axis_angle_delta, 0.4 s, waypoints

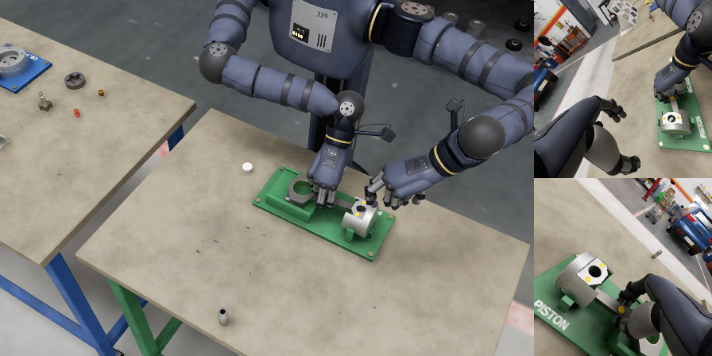R 420 233 59, 1 0 -100, 99 15 1, 16, tips 15 36 124, 24 66 125, 6 67 125, -10 40 59, -21 39 54. L 479 391 235, -1 0 -100, -53 85 0, 67, tips 15 -6 124, 23 -88 125, 6 -87 126, -10 -40 66, -21 -39 59. Camera 1150 518 1089, -53 -33 -78, -54 84 0

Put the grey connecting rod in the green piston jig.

right position: 0.4 0.6 0.1; rotation: -0.01 0.01 -1.00 3.7; gripper: 0.1; thumb: 0.2 1.9 -0.8; index: -0.1 -1.0 -0.3; middle: 0.0 -1.0 -0.4; ring: 0.0 0.1 -0.2; little: 0.0 0.1 -0.1
left position: 0.0 -0.1 0.0; gripper: 6.6; thumb: 0.0 0.1 0.0; index: 0.0 0.0 0.0; middle: 0.0 -0.1 0.0; ring: 0.0 0.0 -0.1; little: 0.0 0.0 0.0
